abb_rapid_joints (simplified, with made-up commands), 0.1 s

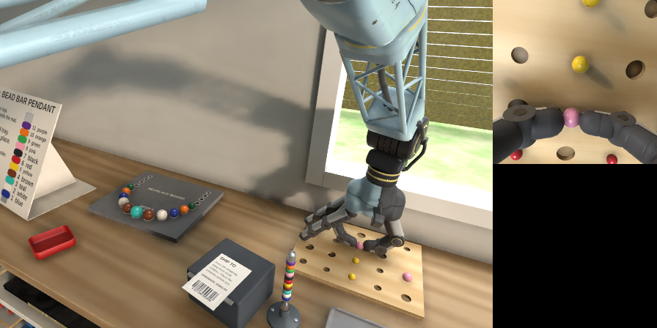R joints 26 69 13 62 -12 52 -111, 870 -270 18, 0 6 -100, -13 99 6, 12, tips 0 -22 158, 30 118 162, 0 14 160, -30 119 162. Torso joints 634. Camera 277 -290 480, 79 42 -44, 48 -88 3
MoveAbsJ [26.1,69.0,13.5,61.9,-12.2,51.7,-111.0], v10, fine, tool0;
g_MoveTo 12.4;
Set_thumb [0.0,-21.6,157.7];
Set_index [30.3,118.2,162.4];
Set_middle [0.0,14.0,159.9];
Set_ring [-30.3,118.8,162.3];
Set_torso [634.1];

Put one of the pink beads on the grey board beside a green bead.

MoveAbsJ [26.2,68.4,13.6,62.1,-12.1,52.1,-111.0], v30, fine, tool0;
g_MoveTo 0.0;
Set_thumb [0.0,-19.0,157.1];
Set_index [30.3,113.7,166.2];
Set_middle [0.0,10.7,158.6];
Set_ring [-30.3,116.6,163.4];
